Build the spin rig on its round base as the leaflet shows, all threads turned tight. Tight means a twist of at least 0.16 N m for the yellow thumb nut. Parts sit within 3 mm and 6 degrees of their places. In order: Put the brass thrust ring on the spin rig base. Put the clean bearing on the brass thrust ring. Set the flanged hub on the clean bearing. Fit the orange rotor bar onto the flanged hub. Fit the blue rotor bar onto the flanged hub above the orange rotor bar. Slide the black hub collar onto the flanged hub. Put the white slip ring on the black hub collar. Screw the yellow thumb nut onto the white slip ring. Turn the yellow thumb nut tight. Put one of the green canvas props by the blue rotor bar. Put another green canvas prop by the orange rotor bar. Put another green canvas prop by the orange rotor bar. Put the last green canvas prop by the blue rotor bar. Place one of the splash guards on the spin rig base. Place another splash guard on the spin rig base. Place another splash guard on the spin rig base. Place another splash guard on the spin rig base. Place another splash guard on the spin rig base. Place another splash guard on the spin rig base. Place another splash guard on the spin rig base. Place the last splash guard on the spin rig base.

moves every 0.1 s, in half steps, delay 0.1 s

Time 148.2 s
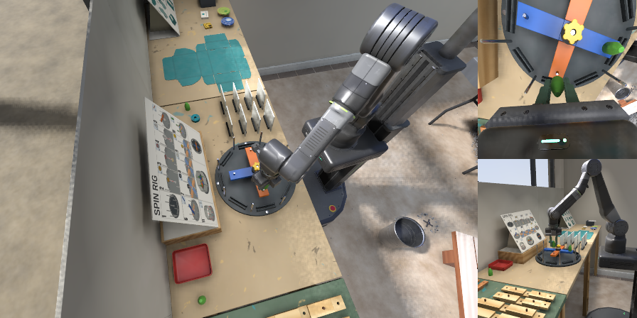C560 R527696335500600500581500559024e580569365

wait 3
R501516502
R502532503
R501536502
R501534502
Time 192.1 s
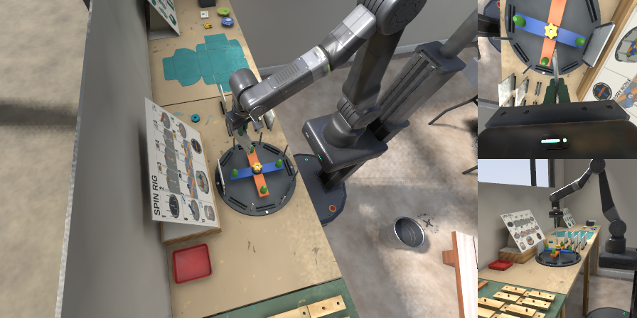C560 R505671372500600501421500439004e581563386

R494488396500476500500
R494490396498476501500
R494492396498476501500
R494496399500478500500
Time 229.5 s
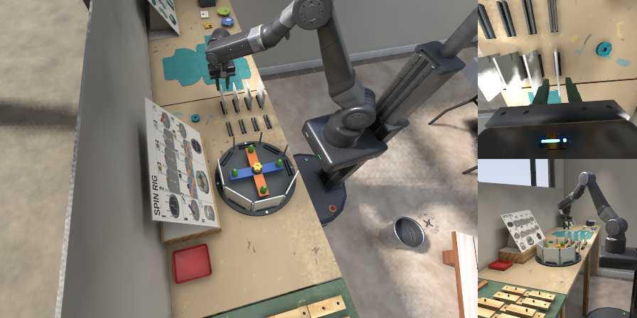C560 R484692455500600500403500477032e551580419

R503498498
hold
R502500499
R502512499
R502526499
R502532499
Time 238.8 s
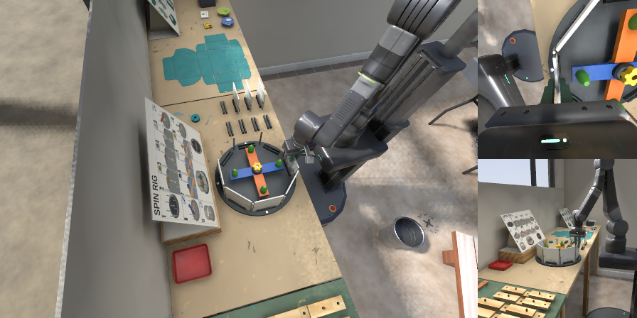C560 R558702367500600501403501477011e595560380

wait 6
R501478502498500501521
R501454502
R501432504500500500500
R494420512
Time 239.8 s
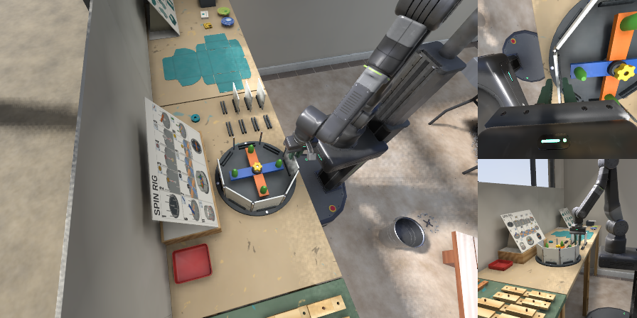C560 R558693367500600500403500477032e604557389

R474440545
R452470576
R442488589
R441496595
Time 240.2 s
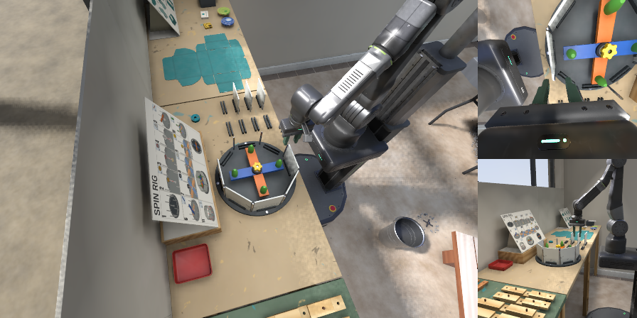C560 R549684381500600500403500477032e608556396

R442500596
R441504595
R441504595
R441502595
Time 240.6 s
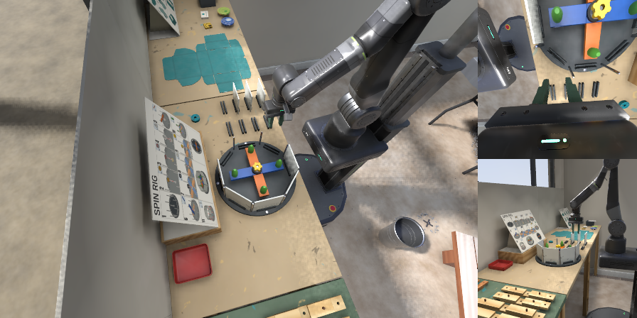C560 R536684402501600499403500477032e598557398

R442502596
R442504596
R443506593
R443506593
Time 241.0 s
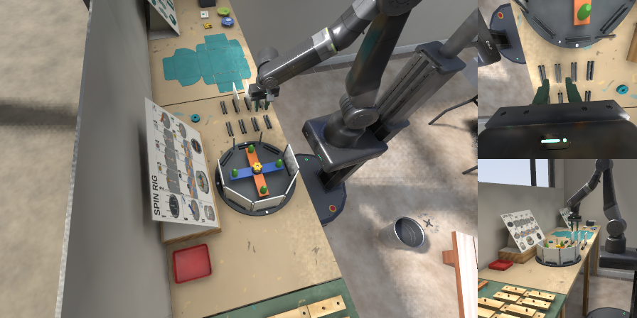C560 R523685422500600500403500477032e585561403

R444506595
R444508595
R443512593
R445514589
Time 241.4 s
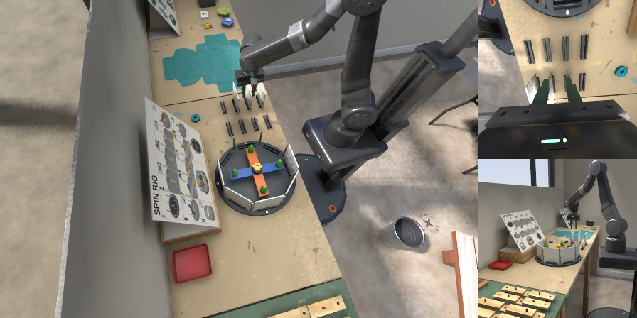C560 R510686443500600500403500477032e572566412

R453516578
R461520565
R474522542
R487520522
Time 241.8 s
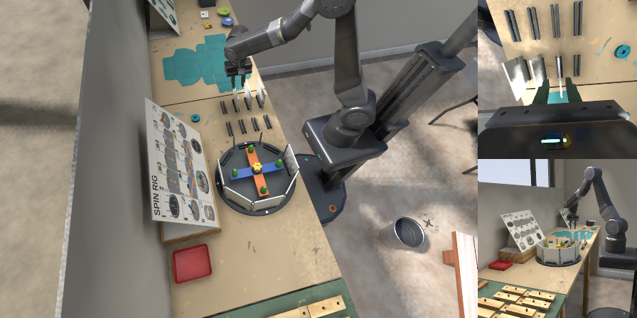C560 R501691457501600500403501477032e561573420

R496512508
hold
R503498500
hold
hold
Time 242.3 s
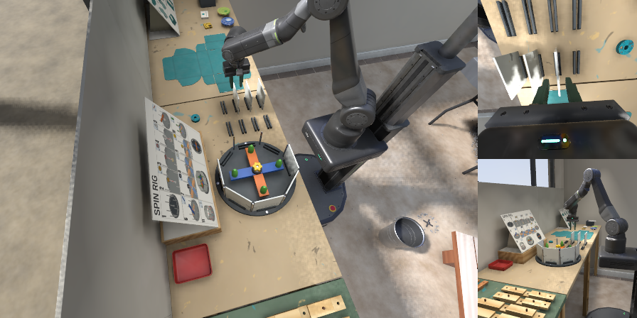C560 R500692459500600500403500477032e560574421

hold
R503498498
R505498496
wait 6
R500514497
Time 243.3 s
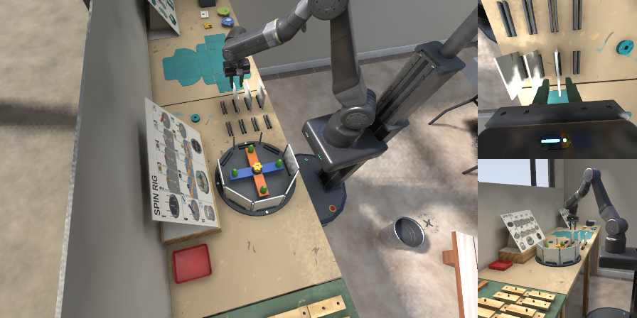C560 R500692459500600500403500477032e560574421

R500528497
R500534497
R502532499
R502532499
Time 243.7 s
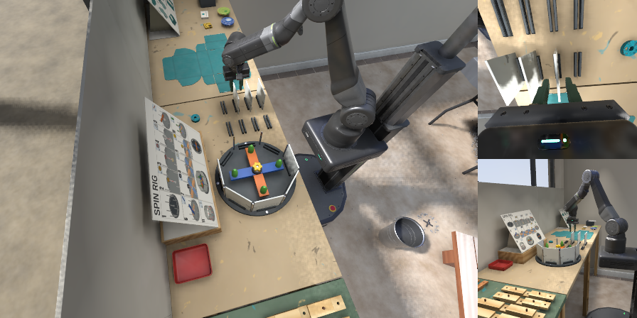C560 R500700458500600500403500477032e556577422

R502532499
R502524499
R502512499
hold
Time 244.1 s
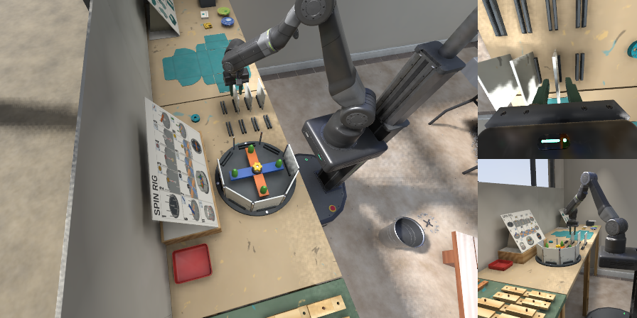C560 R499705459500600500403500477032e553579423

R503500498
R503498498500500500468
hold
hold
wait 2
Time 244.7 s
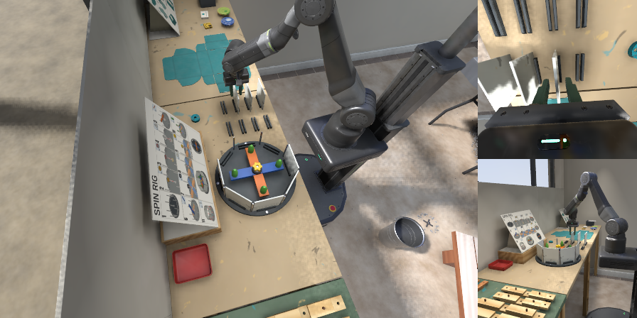C560 R500705458500600500403500477019e553579423

hold
hold
hold
R503480500
R503460498
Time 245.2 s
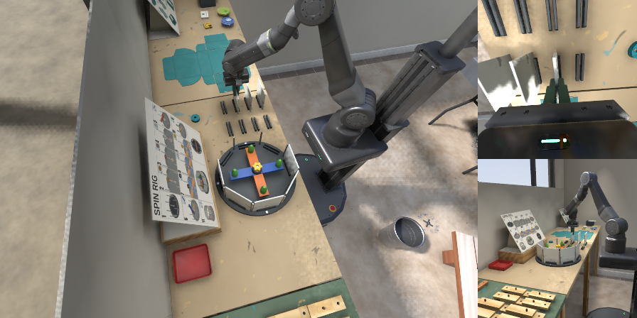C560 R500704458501600500403501477004e554579423

R501440484498504501500
R497430467500508500500
R494438439500516500500
R490454414500524500500
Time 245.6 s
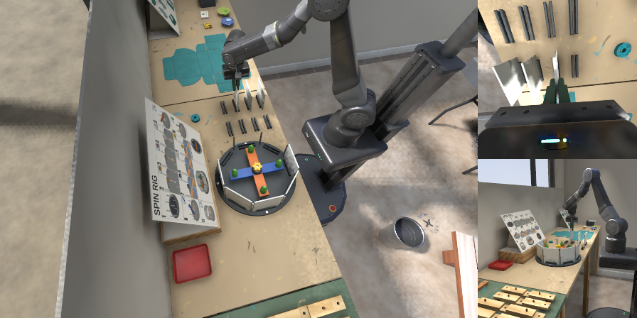C560 R499690451500600500401500484004e561572417

R488464401500528500500
R488468398500528500500
R490470400500528500500
R490468400498528501500
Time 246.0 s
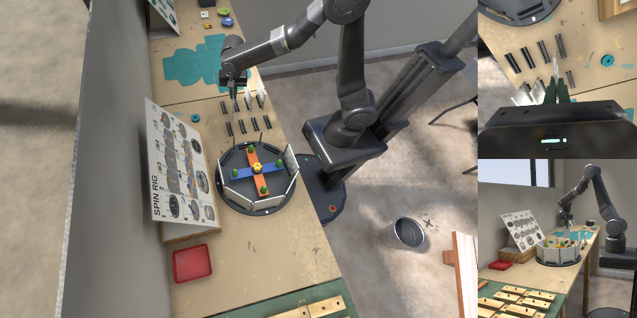C560 R496683429500600501400500505004e566568406

R487468400498528501500
R487470400500528500500
R488472398499528498500
R490474400497528500500
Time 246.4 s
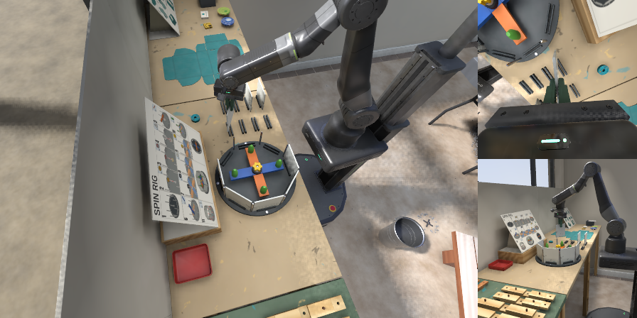C560 R493677406500600501404500527004e569567397

R488476401498528501500
R489480403500526500500
R489488413500524500500
R493498428498520501500
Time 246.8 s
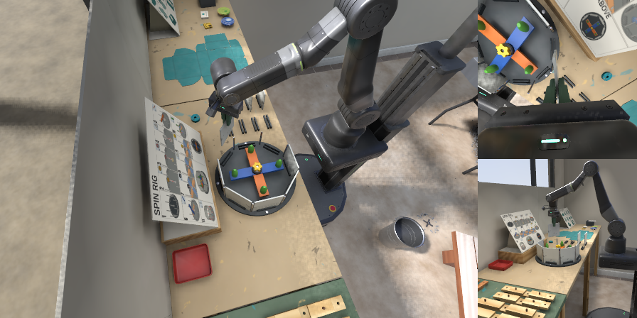C560 R490673385500600501411500546004e570567389

R495508451498514501500
R498514474498508501500
R500508490
hold
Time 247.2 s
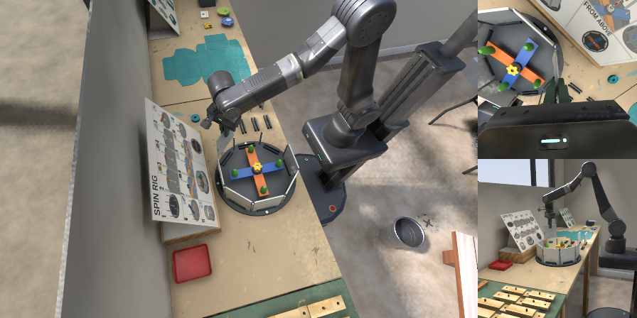C560 R489675378500600500415500552004e568569386

R503498500
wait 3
R501500502
hold
hold
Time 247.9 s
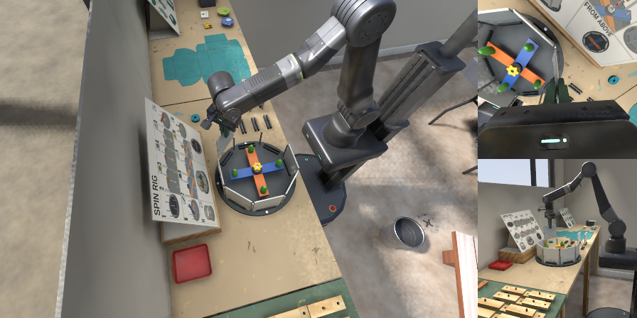C560 R489675378500600500415500552004e568569386

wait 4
R503502500
R503506500
R501512502
R501520502
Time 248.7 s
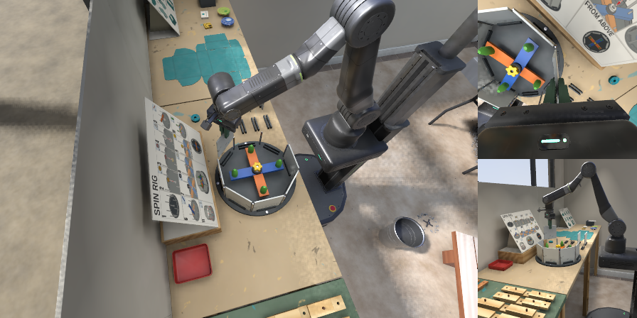C560 R489677378500600500415500552004e567569386

R503534500
R503548500
R503556500500500500500
R503560500
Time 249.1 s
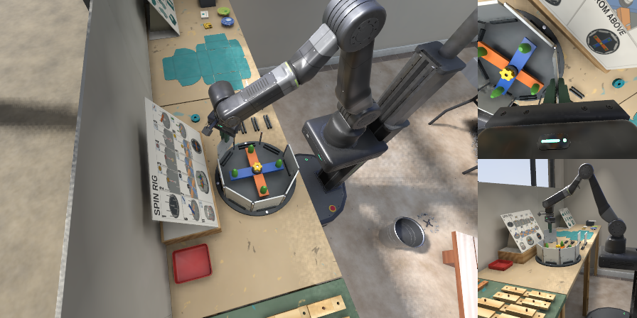C560 R489687378500600500415500552004e562572384

R503554500
R502544499
R503532500
R501520502
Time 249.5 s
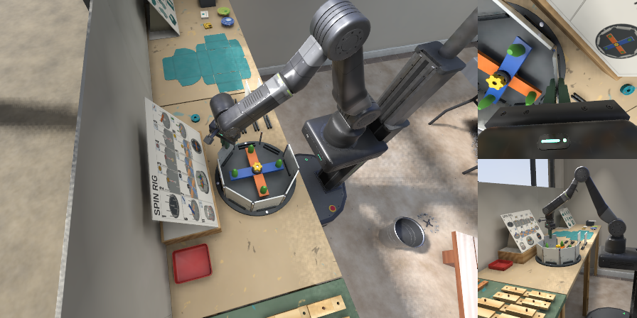C560 R489698378500600500415500552004e557576382

R501516502
R503516500
R502512499
R502508499
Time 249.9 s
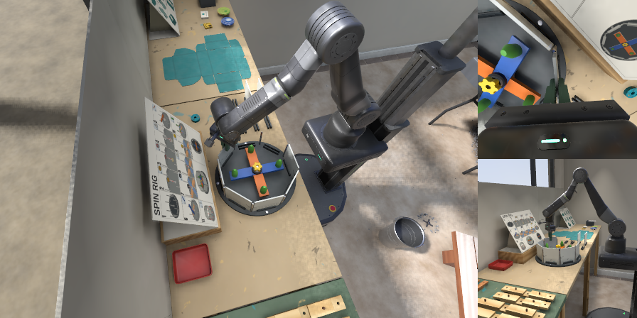C560 R489702378500600500415500552004e555578382

R503504500
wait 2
R501500502500500500510
R501500502500500500507
hold
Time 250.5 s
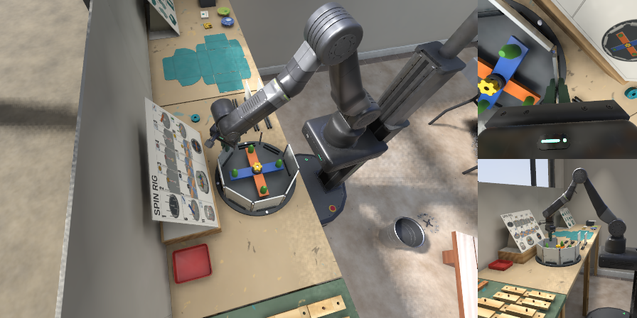C560 R489702378500600500415500552004e554578382

hold
hold
hold
hold
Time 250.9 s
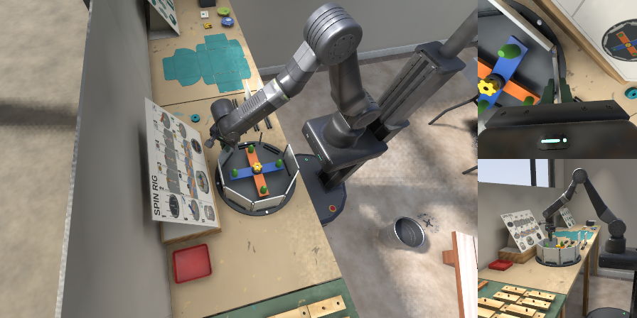C560 R489702378500600500415500552011e554578382

hold
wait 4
R503480500500500500521
R503460500
R504440505
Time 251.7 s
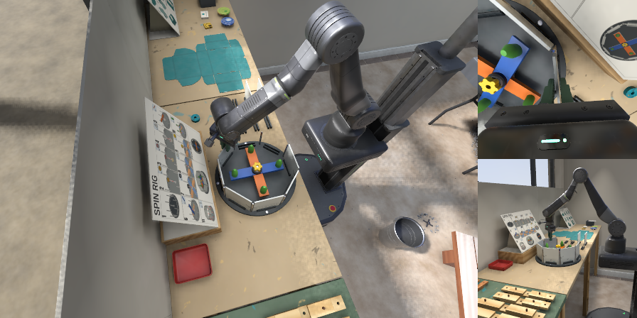C560 R489698378500600500415500552026e557576382

R508430517500496500500
R516444548500486500500
R526466578500480500500
R530482593500476500500
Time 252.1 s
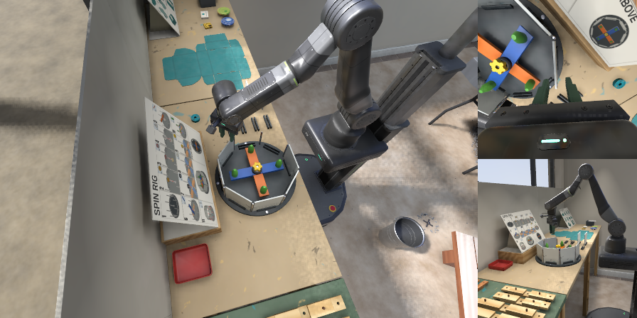C560 R492687388500600500410500544032e565570389

R532492596500474500500
R532496596502474499500
R532498596502474499500
R534502595500476500500
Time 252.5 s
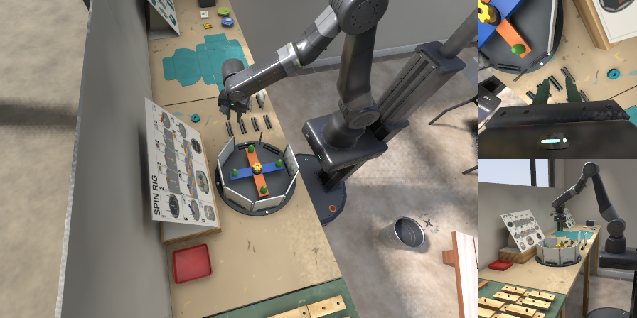C560 R499685410500600500403500525032e569567398

R534504595500476500500
R533504593503474500500
R531502594503474500500
R533504593500474500500
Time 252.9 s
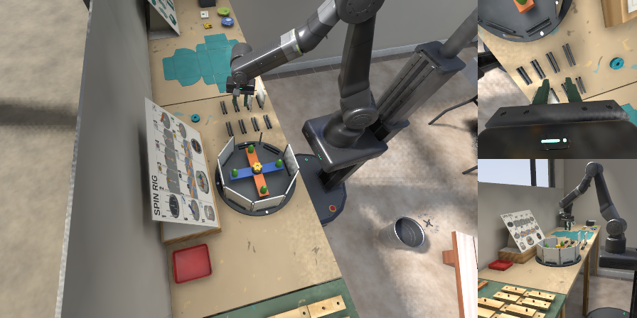C560 R506687431500600500400500506032e570566407

R533506593500474500500
R532508591502476499500
R531510587503478500500
R527512575501480502500
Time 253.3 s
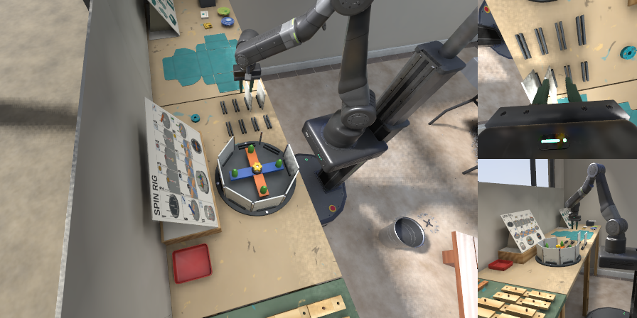C560 R512689452500600500401500487032e570567416

R523512560500482500500
R516512541502488499500
R509512526502494499500
R506508511
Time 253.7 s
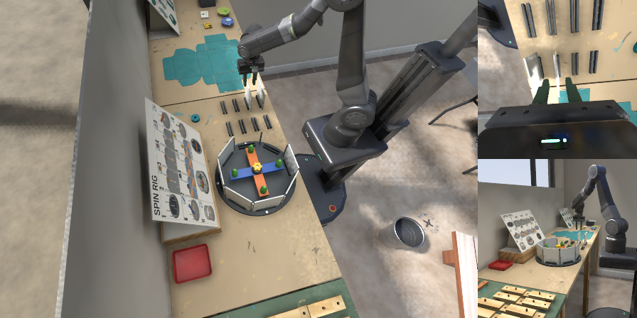C560 R515692462500600500403500477032e569569422

hold
R502498499501500502500
hold
hold
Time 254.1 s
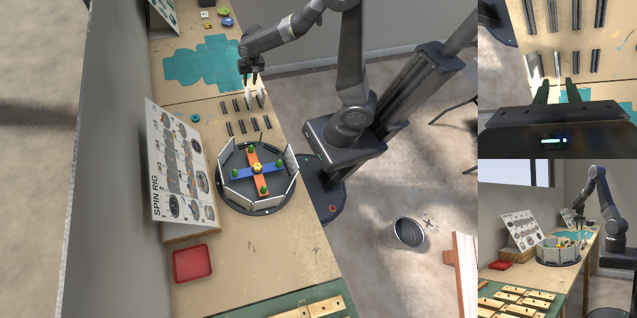C560 R516692462500600500403500477032e569569422

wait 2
R502498496
hold
R502498496
hold
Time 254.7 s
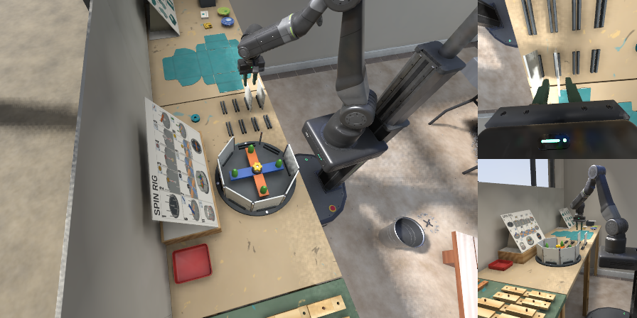C560 R516692462500600500403500477032e569569422

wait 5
R502514499
R500530500
R500536500
R502534499
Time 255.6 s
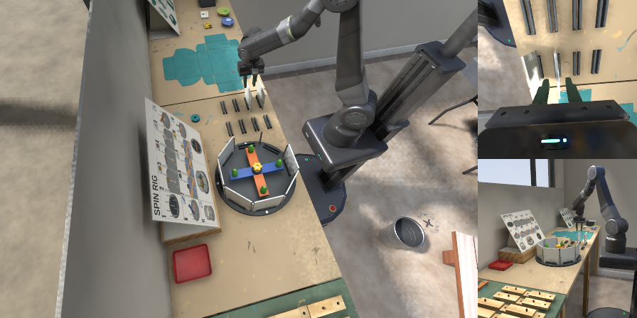C560 R515697462500600500403500477032e565571423

R503532498
R502532499
R502524499
R502512499
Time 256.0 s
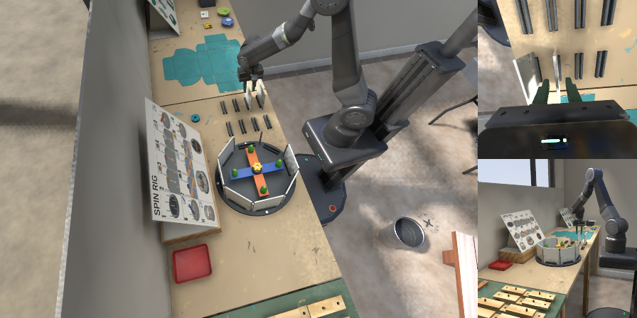C560 R515704462500600500403500477032e561574425

R503504498
hold
hold
R502498499500500500468
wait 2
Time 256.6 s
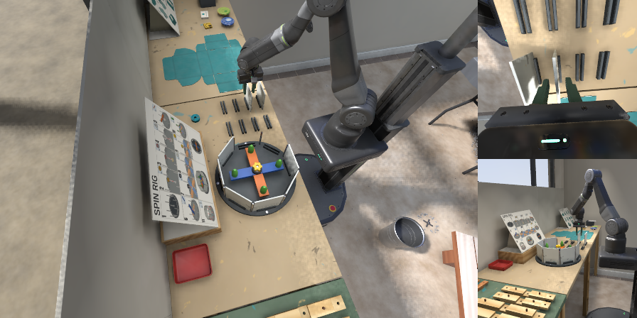C560 R515705462500600500403500477032e561575425

hold
hold
hold
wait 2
R502482499
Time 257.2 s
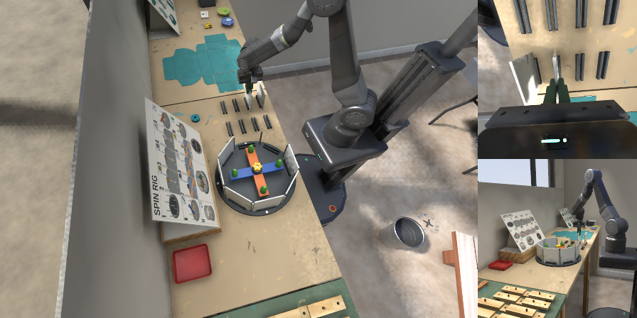C560 R515705462500600500403500477004e561575425

R503462498
R506442485500496500500
R510432470500490500500
R520436447500484500500
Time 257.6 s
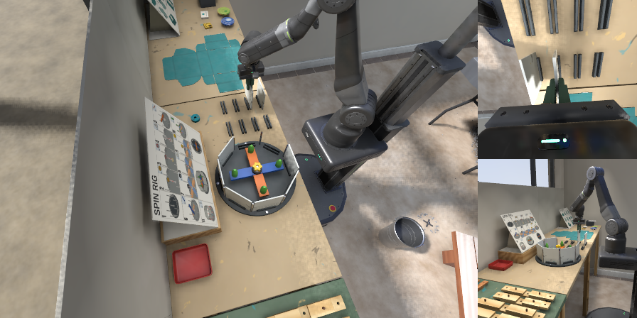C560 R516694459500600500404500474004e569569421

R527446427500478500500
R530456414500474500500
R532464410500472500500
R532468410499472498500
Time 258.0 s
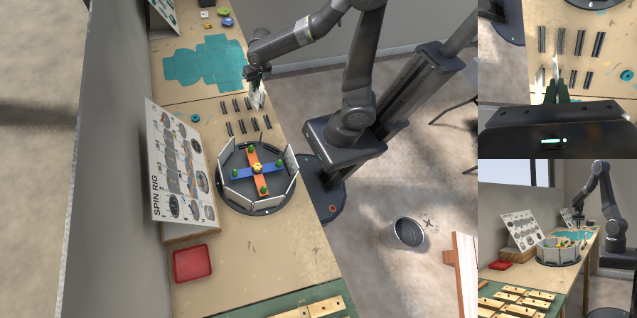C560 R523684441500600501410500456004e583562410

R531472409499472498500
R533476407498472501500
R533478407498472501500
R533480407499472498500
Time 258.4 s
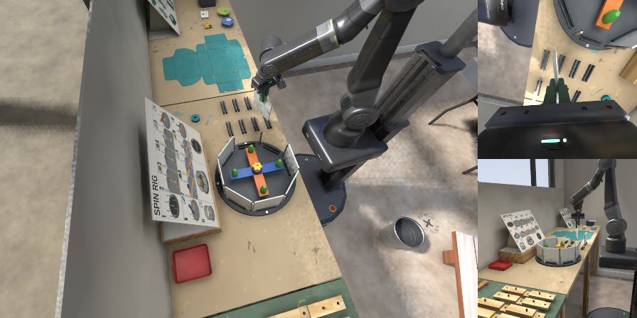C560 R530678421499600501422500437004e596558402

R532480406499472498500
R532482406497472500500
R531486411497472500500
R527490422500476500500
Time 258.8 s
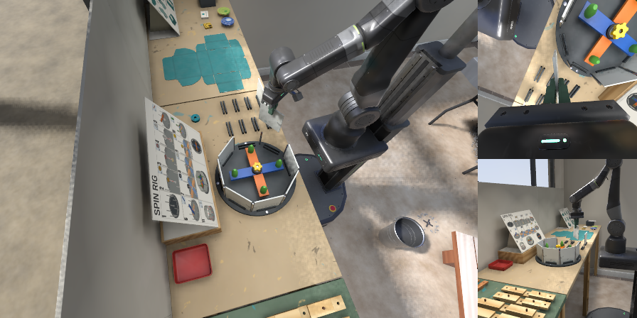C560 R537675401500600500437500422004e608556399

R522494436500480500500
R515502456497486500500
R510508473497492500500
R505508486
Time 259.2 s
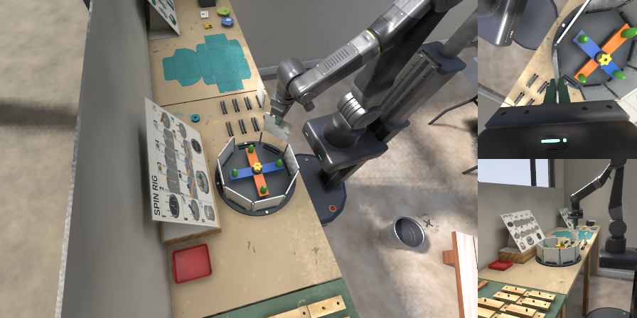C560 R541675391500600500447500415004e611556399

hold
hold
R500498500
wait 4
R500500500
